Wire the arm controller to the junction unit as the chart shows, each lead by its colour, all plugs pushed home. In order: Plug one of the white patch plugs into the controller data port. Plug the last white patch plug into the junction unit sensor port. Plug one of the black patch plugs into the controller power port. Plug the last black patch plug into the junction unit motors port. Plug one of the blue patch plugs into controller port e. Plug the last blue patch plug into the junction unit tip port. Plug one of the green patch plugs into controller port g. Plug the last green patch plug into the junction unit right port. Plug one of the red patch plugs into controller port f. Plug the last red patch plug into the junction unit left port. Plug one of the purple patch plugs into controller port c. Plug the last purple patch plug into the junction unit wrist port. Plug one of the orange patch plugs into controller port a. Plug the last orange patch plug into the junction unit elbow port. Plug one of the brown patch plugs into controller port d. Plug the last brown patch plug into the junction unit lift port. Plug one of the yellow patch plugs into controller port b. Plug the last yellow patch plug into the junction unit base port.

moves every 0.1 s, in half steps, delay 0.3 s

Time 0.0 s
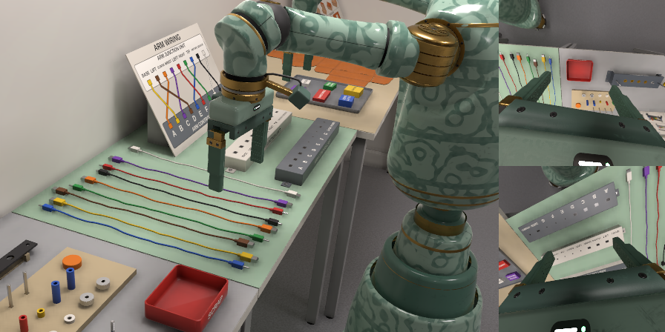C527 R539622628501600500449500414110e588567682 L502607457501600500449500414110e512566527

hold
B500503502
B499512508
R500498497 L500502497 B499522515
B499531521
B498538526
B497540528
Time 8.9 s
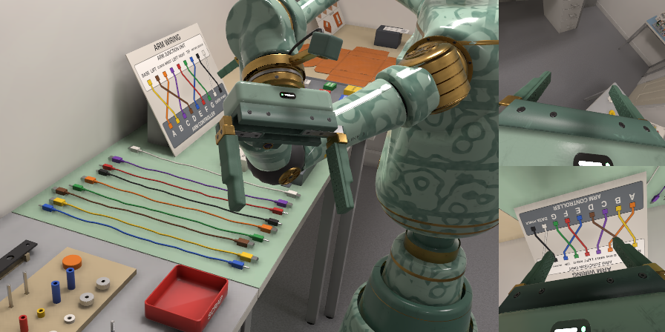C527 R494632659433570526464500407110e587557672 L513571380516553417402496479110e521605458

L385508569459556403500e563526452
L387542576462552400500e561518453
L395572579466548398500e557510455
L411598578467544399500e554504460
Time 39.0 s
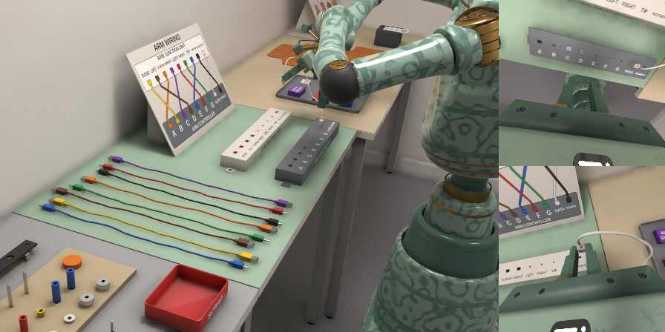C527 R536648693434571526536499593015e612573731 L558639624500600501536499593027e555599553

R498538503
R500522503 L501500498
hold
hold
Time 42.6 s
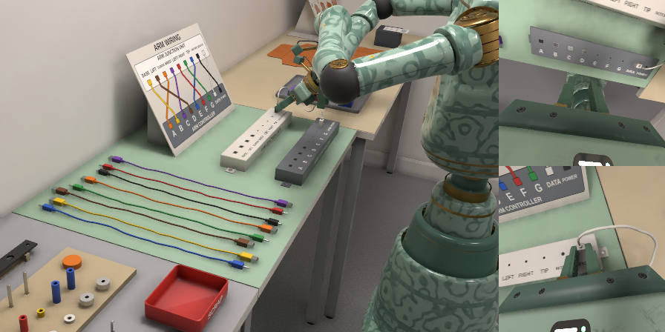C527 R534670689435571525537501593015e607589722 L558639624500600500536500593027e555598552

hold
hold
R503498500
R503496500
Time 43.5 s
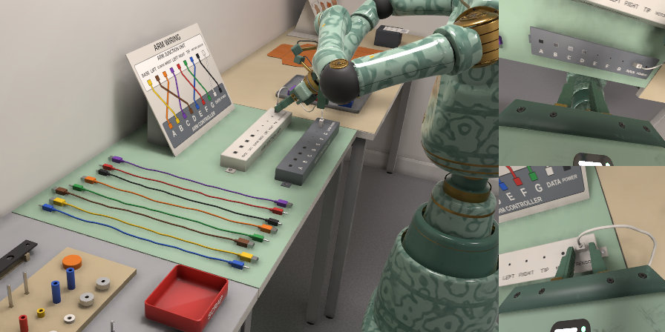C527 R534669688435571525537500593027e607589722 L557640624500600500536500593027e555598552

R523418529502500501500 L506500502498500499500
R530416544 L517504507498500493500
R538422560e553438556 L533508519497500488500
R544434569501500498500 L552512531491500481500
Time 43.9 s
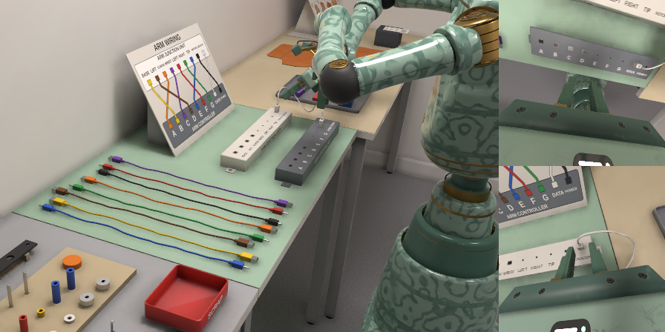C527 R540654690434571525537501593027e612578731 L558640624501600500536500593027e555598553

R549444575 L571518542489500475500
R545456567 L576518546488500472500
R533468549 L571518542490500473500
R519482529 L555514530494500478500
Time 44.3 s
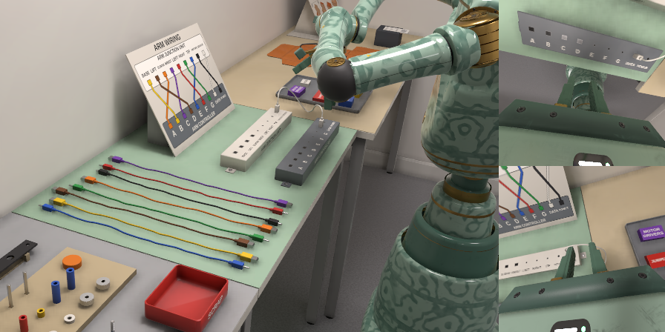C527 R547640702434571526536500593027e622568740 L565642628510599496536500593027e554599558

R509492511 L534508518495500486500
L517502510498500493500
hold
R500500500 L503500500
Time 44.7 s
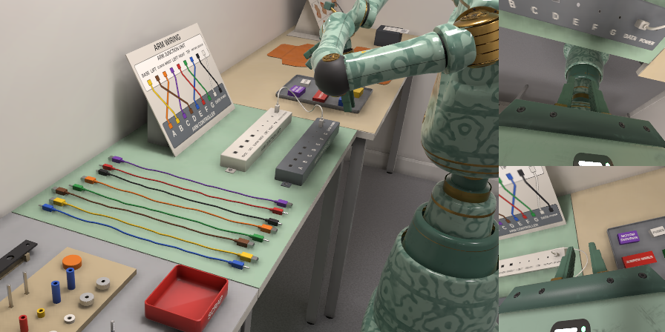C527 R554632713434571526536500593027e634564748 L580646637529595488536500593027e554601571

hold
hold
B500502500
B501507500
B502515500
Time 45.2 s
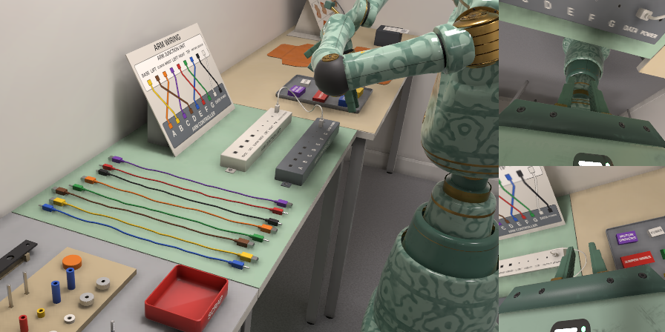C527 R554632713434571526536499593027e635564749 L582646638532594487536500593027e554602573

B503524500
B504531500
B504538500
B505545500
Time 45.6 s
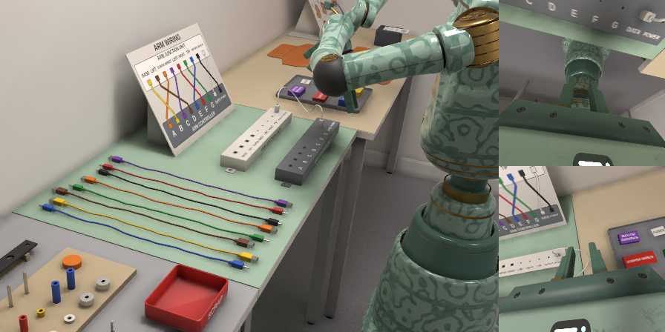C527 R553632711434571526536500593027e633564746 L580646636532594487536500593027e553602570

B506550501
B506556501
B507560500
B508563500
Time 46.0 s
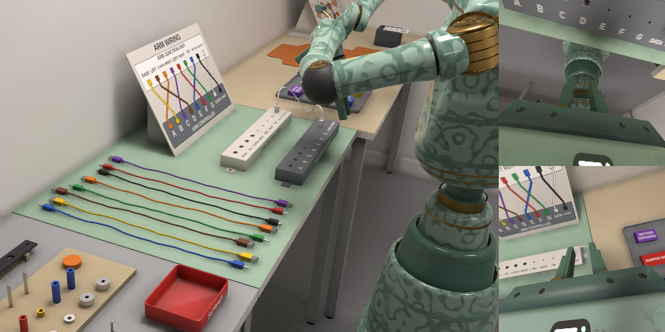C527 R544632693434571526536500593027e622564726 L571646618532594487536500593027e542602550

B508566501
B508567500
B508567500
B507566501
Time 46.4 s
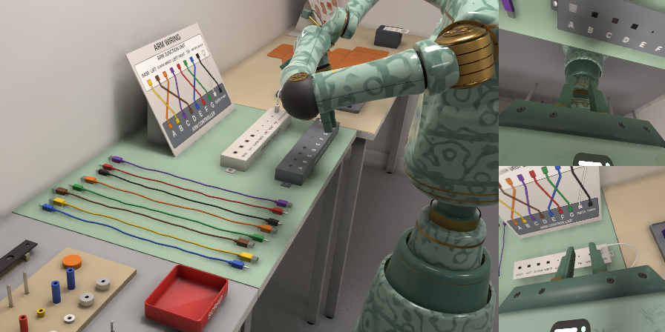C527 R532632672434571526536500593027e612564708 L560646597532594487536500593027e532602532

B507564501
B507563500
B507559500
B507554500
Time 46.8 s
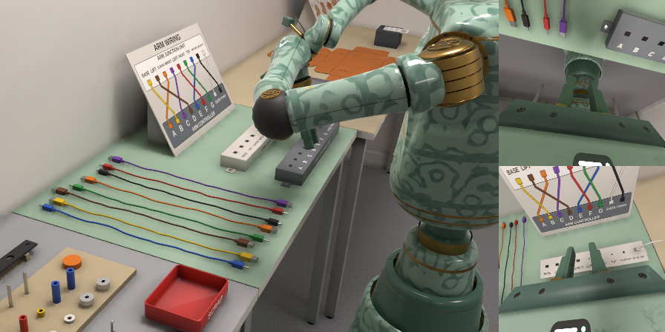C527 R518632645434571526536499593027e598564681 L545646570532594488536500593027e518602505

B506548500
B505543500
B504536500
B503529501
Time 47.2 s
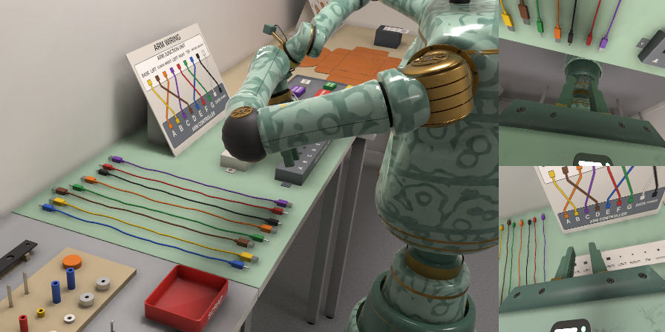C527 R504632619434571526536499593027e583564653 L531646544532594488536500593027e503602477

B502521501
B502513500
hold
hold
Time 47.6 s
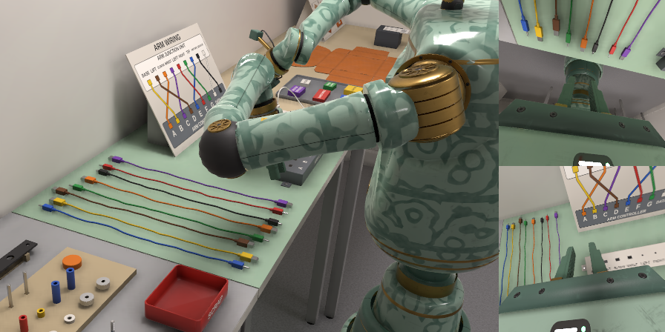C527 R497632606434571526536499593027e576564641 L524646531532594488536500593027e497602465

hold
hold
hold
hold
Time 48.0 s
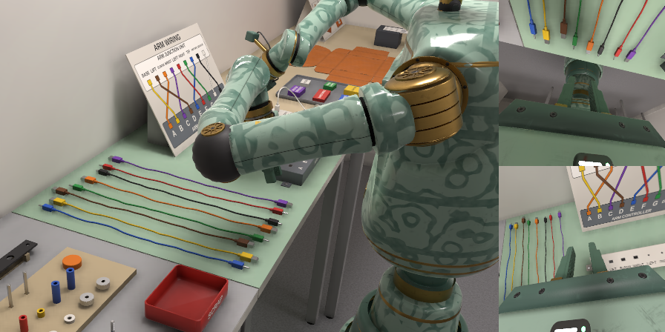C527 R496632604434571526536500593027e576564640 L523646529532594488536500593027e496602464

hold
R501498506485516507500 L502510504498500496500
R500498510468534514500 L505524511495502486500
R498500516451550519500 L506542522492504477500
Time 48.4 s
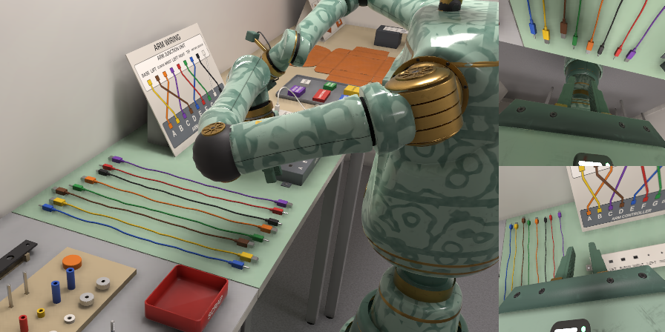C527 R496632604434571526536499593027e576564640 L523646529532594488536500593027e496602464

R497500520441562523500 L508560530488504469497
R496498522437568526500 L508570536486504465500
R497498520437568526500 L508570536486504465500
R497498520437568526500 L507554528488504472500
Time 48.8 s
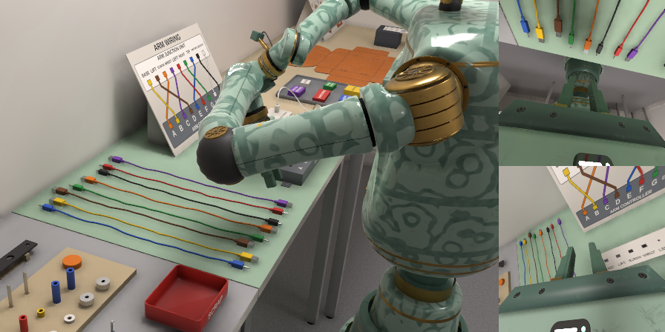C527 R495632606434571525556523580027e578567642 L524652532541590483537500593027e498605468

R497498520437566526500e517518507 L505538521494502481500
R498498516446558523500 L502520511499500492500
R499498512458544516500
R500500507476524509500
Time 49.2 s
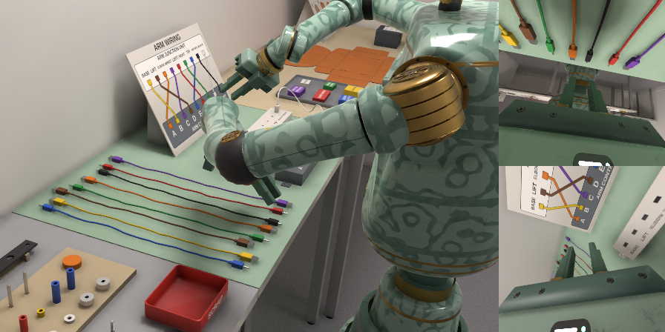C527 R494632612434571526575565512027e583574644 L526667540563572472541500591024e507614486

hold
hold
hold
hold
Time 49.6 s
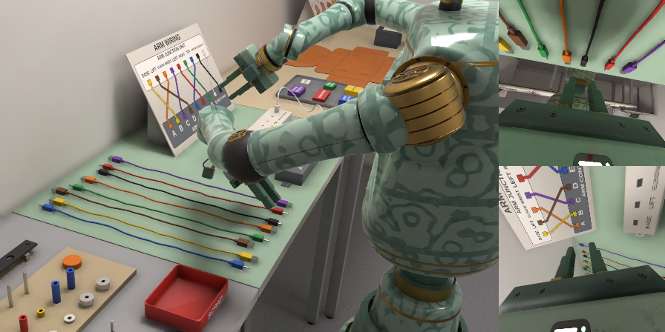C527 R494632614434571525566571475027e585576645 L526668540565571472541500591024e508614487

hold
R501498498
R500498497500502500500
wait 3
L503510500498500499500
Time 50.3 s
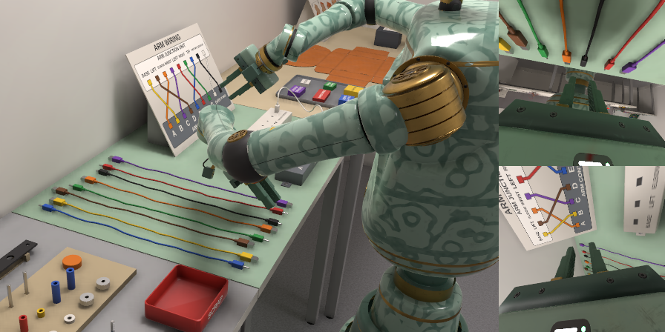C527 R494632614434571526566571475027e584576645 L526668540565571472541500591024e507614487

L502524497498500499497
L504536495
L504542495499498502500
L502536497
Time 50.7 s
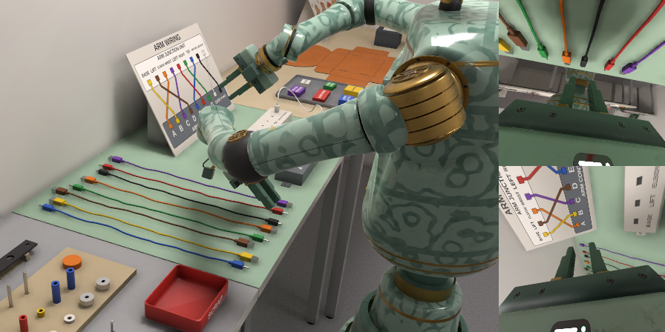C527 R494632614434571526566571474027e584576645 L526669540565571471540500591024e508614487

L501526498
L500514500
L500506500
hold
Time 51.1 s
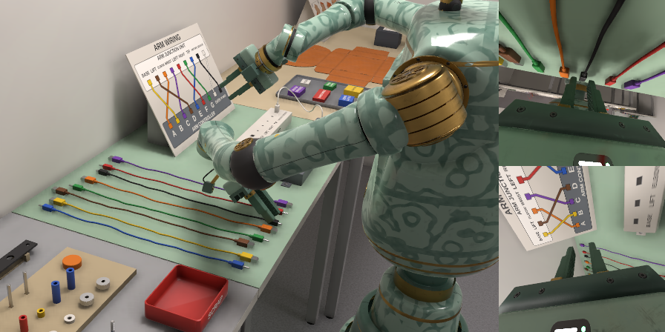C527 R494632614434571526566571474027e584576645 L527678539565570471540501592021e512619489

hold
L500502500500500500479
hold
hold
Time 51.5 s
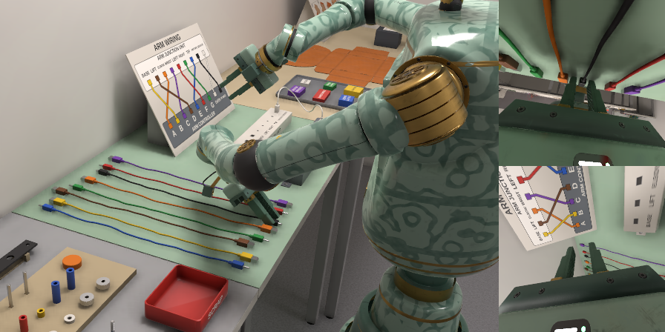C527 R494632614434571526566571474027e584576645 L526680539565570471540501592021e512619489

R502500501
hold
hold
hold
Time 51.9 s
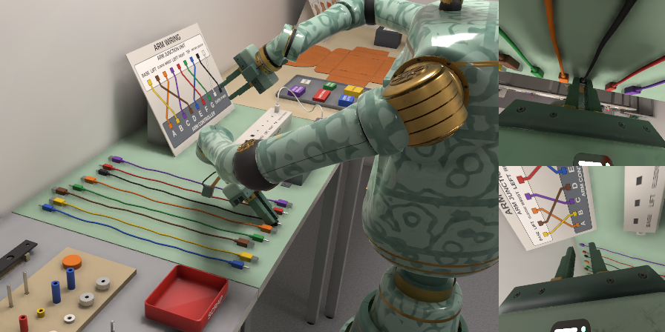C527 R494632614434571526566571475027e584576645 L526680539565570471540501592011e512619490

R500500500496504502500 L502490501
R498500499488512506500 L502474501502498501500
R497500498476524509500 L506450499502498504500
R497500498466534512500 L510430493502500507500
R497502498461542516500 L518416489505500511500
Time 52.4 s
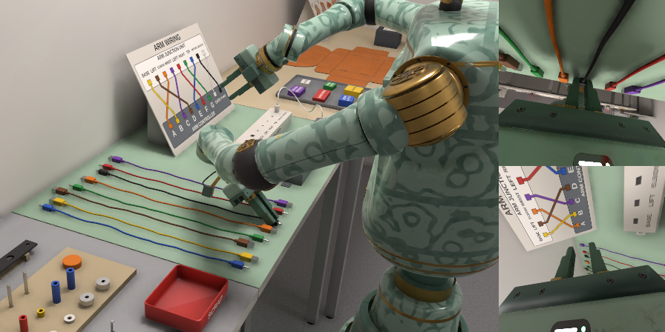C527 R494632614434571526565571473027e584577645 L526679539565570471540501592011e512619489

R497504498457548518500 L525408486507498515500
R497502498454548519500e497512498 L530404482509498519500
R497502498454548519500 L533404479507498520500
R497502498454548519500 L533404479509498521500e472446477
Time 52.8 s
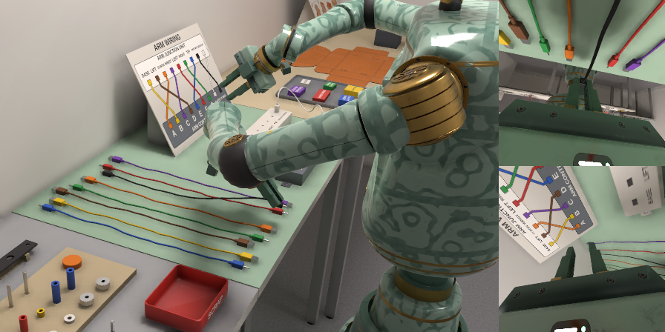C527 R493633614434571526548566442027e584579645 L529665539560575474539501592011e505613481

R497504498454548519500 L530408480509500521500
R495504496454548519500 L522426474509502519500
R492504497455548517500 L509454467507506515500
R484510488461542516500 L489492455505514511500
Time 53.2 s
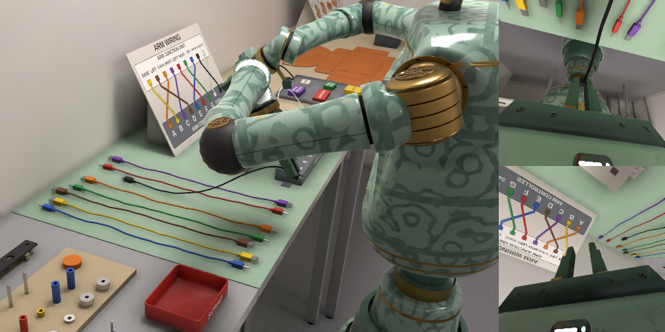C527 R492633613434570526511543411027e584583644 L535644535547586482537500593011e497602473

R471516476471532513500 L471526444502520507500
R454526464481522509500e448520469 L459550438502524504500
R441534452489512505500 L454564434502526504500
R431540445496506502500 L451570432500528503500
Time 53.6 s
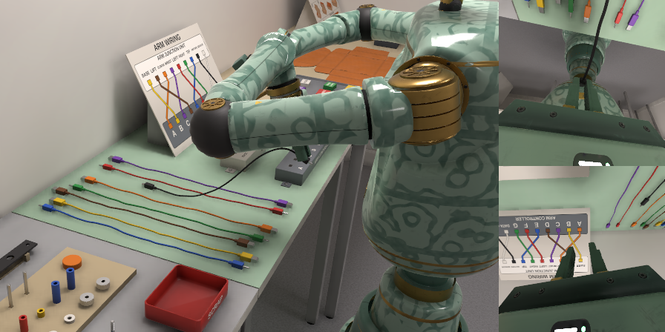C527 R489636611434571526471508405027e580589641 L536635526534593485544499590011e494595464

R428542440500504500497 L451570435500528503500e524548436
R426542438 L453564439502524504500
R426544438500500500500 L460556443502522504500
R429542441502502501500 L472542460500516503500
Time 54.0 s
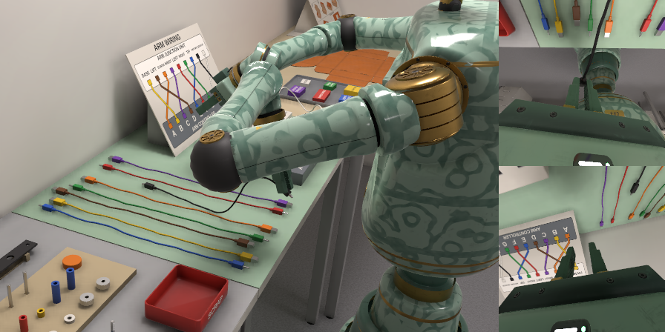C527 R475644601435571527461500408027e564595629 L525649511529593479561499579011e498605449

R433546439e443520409 L482528474500510503500
R442550437e453518409 L489512487500506503500
R453552439500500500500e464522407
R469546448e476520421
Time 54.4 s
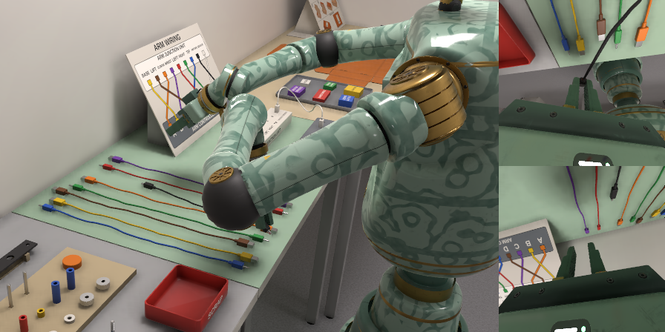C527 R459654587436571529459500409024e550601610 L518661500525594476572499569011e503611440

R481536459
R491524476
R497510490
R500502497
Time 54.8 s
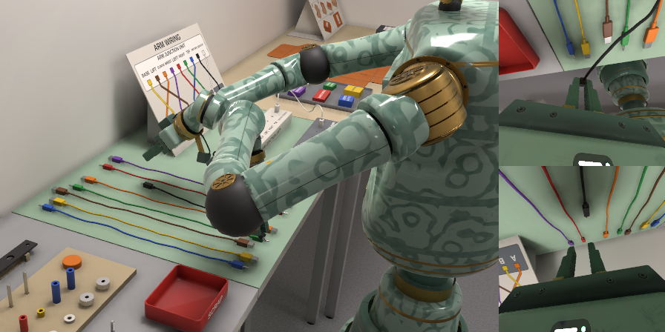C527 R449665575436571529458500409024e544605592 L517662499523594476573499568011e503611440

hold
hold
hold
hold
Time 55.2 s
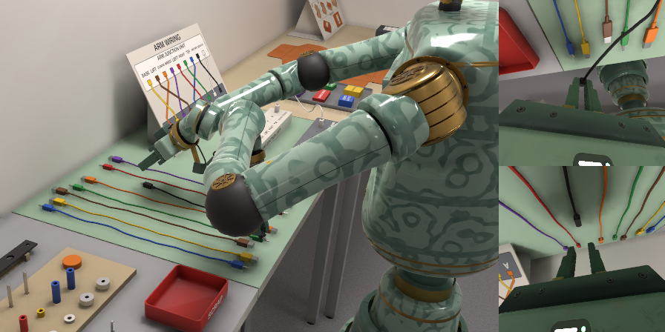C527 R448667572436571529459500409024e544606590 L517661499523594476573499568011e503611440

R502498501
hold
R502500501
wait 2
R500498500
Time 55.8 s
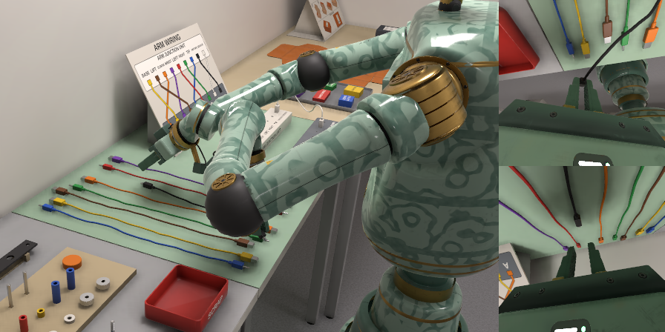C527 R449667573436571529459500409024e544606591 L517661499523594476573499568011e503611440

R501504498
R505512496502502501500
R508526496502504501500
R509542491499504502500
R509544491499504502500
R506538495
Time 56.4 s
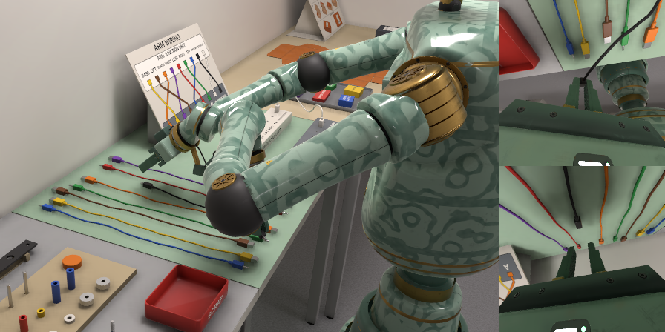C527 R449670572436570530458501409024e544608589 L517661499523594476573499568011e503611440

R502526497
R503516500
hold
R500502500
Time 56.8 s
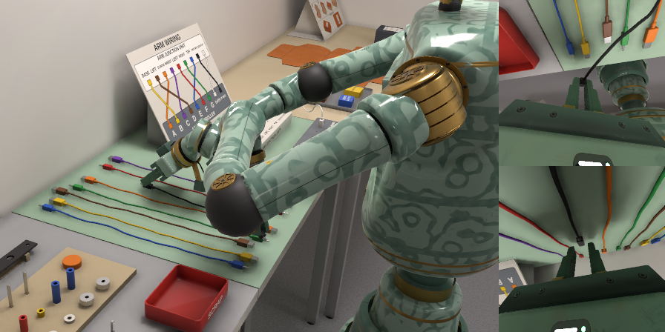C527 R450679571436570531456500410024e545612583 L517661499523594476573499568011e503611440

R500500500500500500476
hold
hold
hold
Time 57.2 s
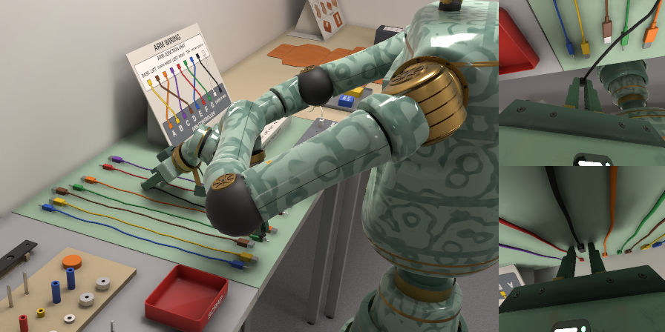C527 R450680571436570531456500410024e545612582 L517661499523594476573499568011e503611440

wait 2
R504486501 L495498504503498502500
R508472499 L490496507505494506500
R512452497504496498500e498478540 L482492514508490513500
R517436497508492496500e496470549 L471490519511486518500
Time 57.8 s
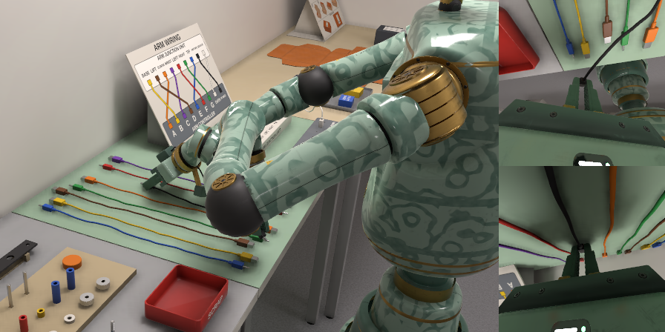C527 R451679571436570531456500410011e546612584 L516661500523595477573499569011e503611440

R522436501519480491500e499468552 L465488521515484523500
R525442503531466485500 L461486526517482527500
R527454510543452479500 L458484526517482527500
R527466514551444478500 L458484526518482526500
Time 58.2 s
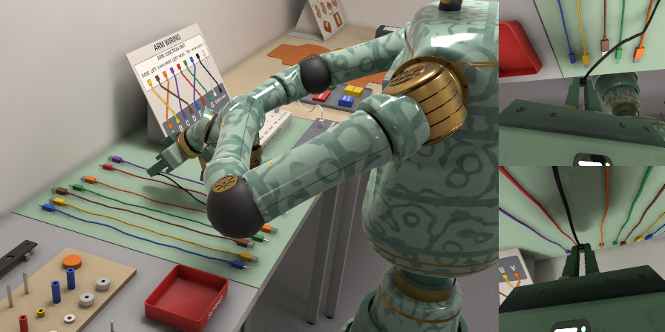C527 R454669570436570531461505408011e545608592 L511660503514598485567502574011e504611439

R527468514555440476500e502452541 L458484526518482526500e510516497
R529470514556438474500e502446538 L458484526517482527500
R528472516554438473500e504448535 L459484525517482527500
R528472516554438473500e504446532 L459482525517482527500
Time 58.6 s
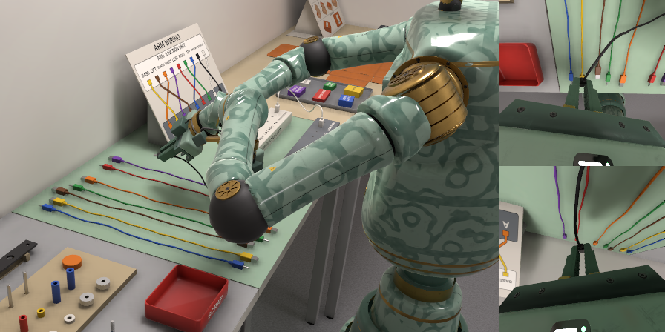C527 R460658573434569530507545411011e546597605 L500656510493600501553503585011e505614437

R529472518555438476500e504444528 L464482528516484526500
R529472521555438476500 L474484533515486523500
R532472528556438474500 L486484539513490522500
R533474536558438475500 L495484544509496521500
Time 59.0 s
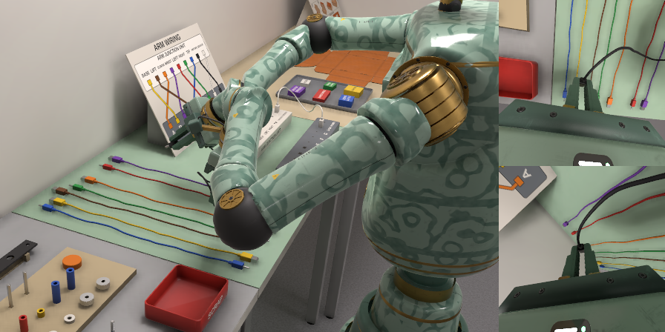C527 R467652577433570527553569451011e547585613 L491652516472596511541502591011e507616439

R533474544559440477500 L502486548507500518500
R535474548559440477500 L506486549507500518500
R535476548557440477500 L507486548507500518500
R535476548557440477500e536462536 L509486549507500518500
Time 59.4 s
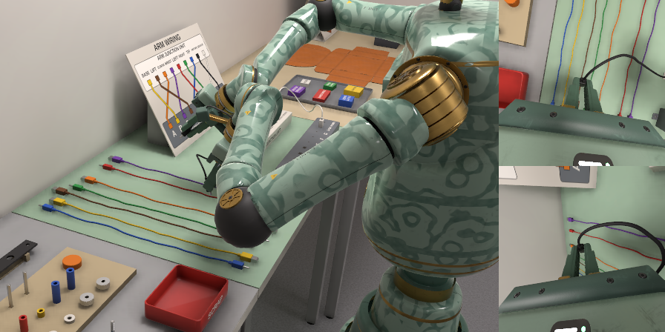C527 R473647583434570526573568505011e550576618 L490649524459590516537500593011e507618444

R535476548557440477500e538472536 L509486549507500518500
R533476546555442479500e545482540 L508484550508500516500
R528478540549450481500e545500540 L509484549507500515500
R524484532541458485500 L509486546505500516500
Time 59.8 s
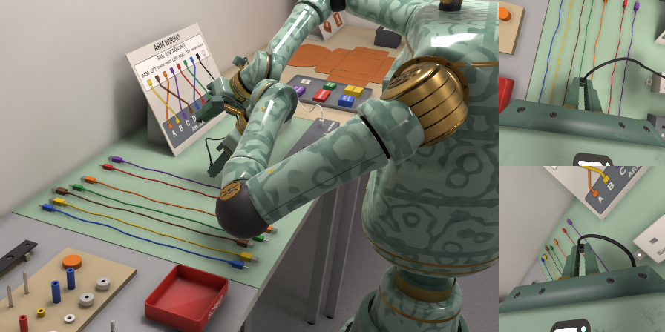C527 R481642594434570525566539564011e557566626 L491646535447583520536500593011e507621454

R516488522527472490500 L508488540505500516500
R509492511515484493500e516498512 L505488534506500512500
L503492522504502508500
R502500501503498500500 L503496512
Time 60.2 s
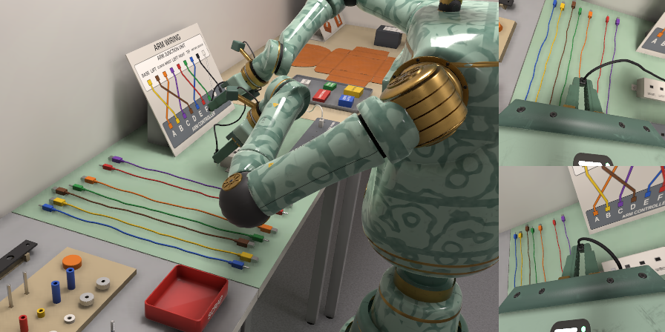C527 R487637603433570525539504592011e567562634 L493643547437574524536500593011e508623466

L502498504
hold
hold
hold
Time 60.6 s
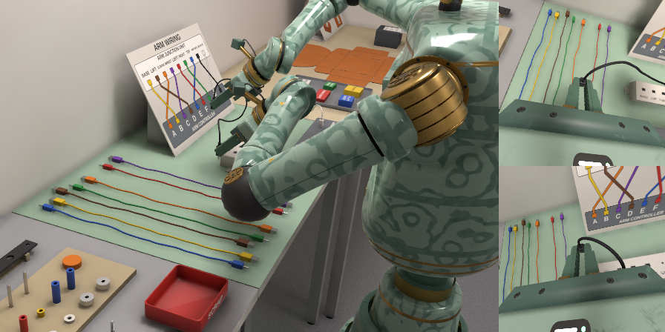C527 R487637603434570525536500593011e568563635 L493642550434571526537500593011e508623469

B500499500
B499496500
B499490500
B499484500
B498480500
B497475500
